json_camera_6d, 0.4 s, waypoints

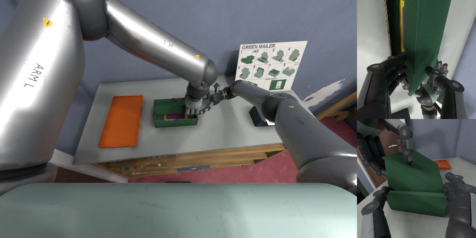R 102 -92 720, -95 30 -10, -30 -77 56, 120, tips 0 -70 145, 23 68 146, 0 68 147, -23 71 145. L 61 -71 654, -4 17 98, -7 -98 17, 39, tips 0 28 144, 23 -29 146, 0 -28 147, -23 -28 146. Base. Head 0 57. Camera 1465, 0 -54 -84
{"right": {"position": [0.102, -0.092, 0.720], "rotation": [-0.090, -0.560, -0.824, -0.304, -0.772, 0.558], "gripper": 0.120, "thumb": [0.000, -0.070, 0.145], "index": [0.023, 0.068, 0.146], "middle": [0.000, 0.068, 0.147], "ring": [-0.023, 0.071, 0.145]}, "left": {"position": [0.061, -0.071, 0.654], "rotation": [-0.997, 0.066, -0.047, -0.073, -0.983, 0.167], "gripper": 0.039, "thumb": [0.000, 0.028, 0.144], "index": [0.023, -0.029, 0.146], "middle": [0.000, -0.028, 0.147], "ring": [-0.023, -0.028, 0.146]}, "base": [0.000, 0.000, 0.000], "head": [0.000, 0.994]}

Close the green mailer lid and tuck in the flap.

{"right": {"position": [0.102, -0.091, 0.720], "rotation": [-0.091, -0.562, -0.822, -0.303, -0.771, 0.560], "gripper": 0.121, "thumb": [0.000, -0.070, 0.145], "index": [0.023, 0.068, 0.146], "middle": [0.000, 0.068, 0.147], "ring": [-0.023, 0.066, 0.147]}, "left": {"position": [0.059, -0.070, 0.660], "rotation": [-0.997, 0.065, -0.050, -0.073, -0.982, 0.173], "gripper": 0.037, "thumb": [0.000, 0.028, 0.144], "index": [0.023, -0.028, 0.146], "middle": [0.000, -0.027, 0.147], "ring": [-0.023, -0.027, 0.146]}, "base": [0.000, 0.000, 0.000], "head": [0.000, 0.994]}
